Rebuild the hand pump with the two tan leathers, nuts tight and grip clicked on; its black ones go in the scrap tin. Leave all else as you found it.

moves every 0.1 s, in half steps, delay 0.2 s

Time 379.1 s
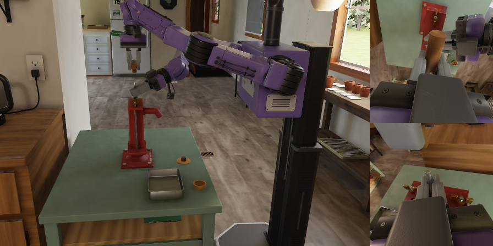C520 R450582567419537454450500587010e513543672 L453559569500600500599500513023e514532518

hold
R502498501
hold
R512494508
R533484520501502498500
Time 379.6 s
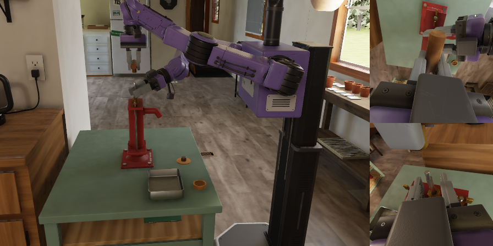C520 R450582567419537454450500587035e513543672 L453559569500600500599500513023e514532518

R549478536505506491500
R556474553509514480500
R546474564513522473500
R531478572515530467500
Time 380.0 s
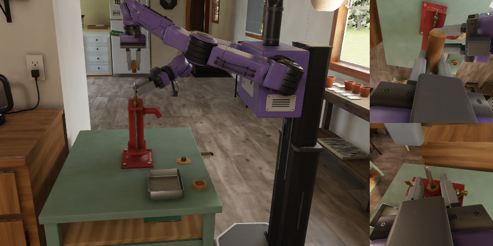C520 R455580571419540456452500588035e515541674 L453559569500600500599500513023e514532518

R512480572513534467500
R497482571511538468500
R489482570508542469500e511464493
R483482568508542471500
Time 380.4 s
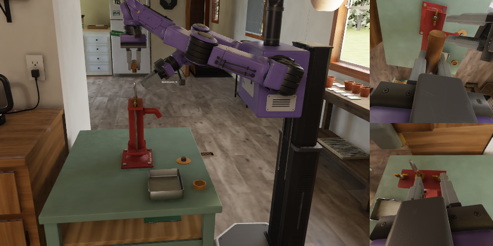C520 R459576582422555472466500594035e519533678 L453559569500600500599500513023e514532518

R479482567506544470500 L509506492500498500500
R477482566503544472500 L526516479500496500500
R476482564501544471494 L548536464500490500500e499520404
R475482561499544472500 L569556447501486498500e503532379
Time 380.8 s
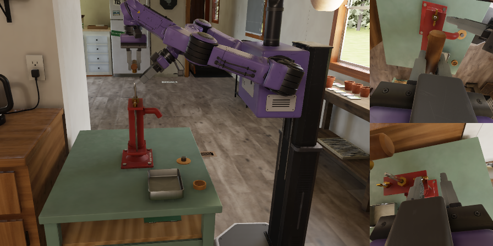C520 R456574593428569492489500599035e521527677 L454559568499600500599501514023e514532518

R476482559499542472500 L579574440501482498500e510544372
R476484559496542473500 L580590438501480498500e516552379
R476484559494542473500 L577602442501478498500
R476486557494544473500 L571610446501478498500
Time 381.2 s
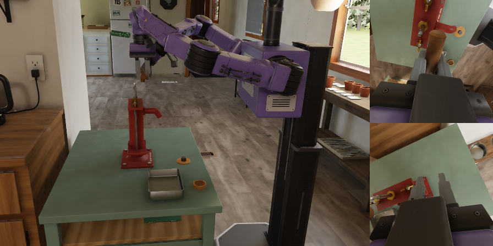C520 R452571602439579507513501599029e522523674 L464568561499600500598501521023e515536501

R476484553492544474500e493490477 L565616450499478497500e529562415
R477486549491544476500e491494476 L560620453499478497500e529566427
R478486545489544477500 L553624461501478498500e527570439
R480488542487544477500 L548626472501478498500e527566450
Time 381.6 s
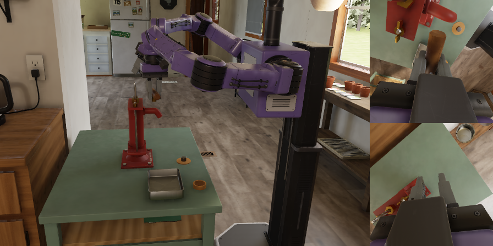C520 R448569612455587517536500593029e521520671 L475586552499600500594501533023e519545484

R480490533485542476500 L541630484501478498500e522568467
R483494526484542478500 L537632498501478498500e517570480
R485498514484542480500 L532634507500478500500e513572492
R489502501483544482500 L526636515500478500500
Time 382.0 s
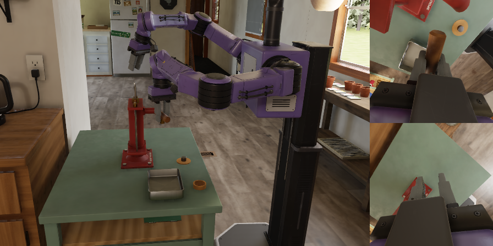C520 R445567618471594520557500582029e520519667 L482606548500600500590500545023e523556476

R495510477481544481500 L523636518500480500500
R501520454479544482500 L520636522500482500500e508570515
R510530427480540485500 L519630519502484501500
R518540403481536487500e478514448 L515624518502486501500
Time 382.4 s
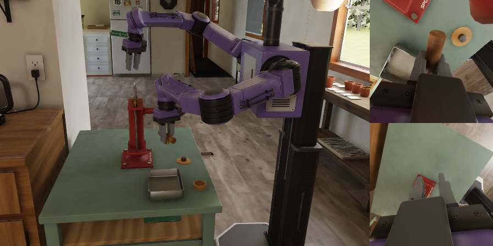C520 R443568617486598515575500566029e517519661 L486628550501600500584500555023e525567476

R525542390482530490500e478514446 L509606511
R525542390485524493500e481516449 L506582506500494500500
R524538398487518494500e484514452 L503554503
R523536407489514494500e488514456
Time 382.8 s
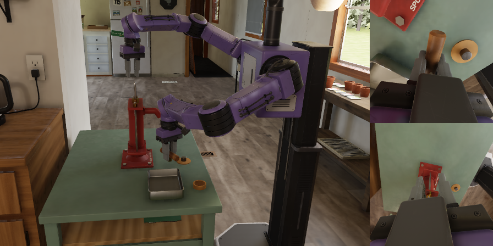C520 R446574602496600507587500550029e514521653 L488647553501600500580499561023e526577479

R523532415491512497500e491510459
R521528427492510497500e491510463
R517520444
R509512467
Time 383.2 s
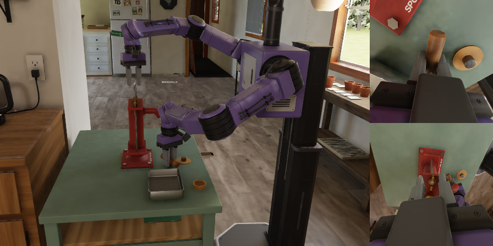C520 R450579588499600501591500542029e512523645 L488652553501600500579499562023e526581480

R505506485498502499500
hold
hold
R500500500
